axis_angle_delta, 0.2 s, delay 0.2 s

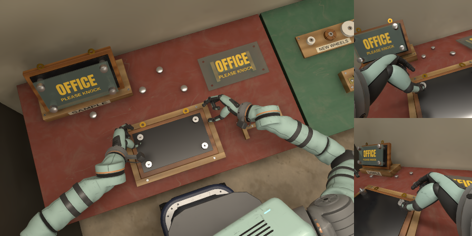R 457 -89 94, -1 78 -63, 100 0 -2, 27, tips 13 12 105, 13 66 106, 6 37 62. L 456 164 105, 7 -51 -86, -99 -17 2, 27, tips 13 -12 105, 13 -66 106, 6 -36 62. Base. Camera 235 112 1163, 21 -9 -97, -32 -95 2

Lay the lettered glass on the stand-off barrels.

right position: 0.0 -0.9 -0.1; rotation: 1.00 0.01 -0.01 0.6; gripper: 2.7; thumb: 0.0 0.0 0.0; index: 0.0 0.0 0.0; middle: 0.0 0.0 -0.1
left position: 0.0 -1.0 0.2; rotation: 1.00 0.01 -0.01 0.6; thumb: 0.0 0.1 0.0; index: 0.0 0.0 0.0; middle: 0.0 0.0 0.0
base: 0.0 -2.7 0.0
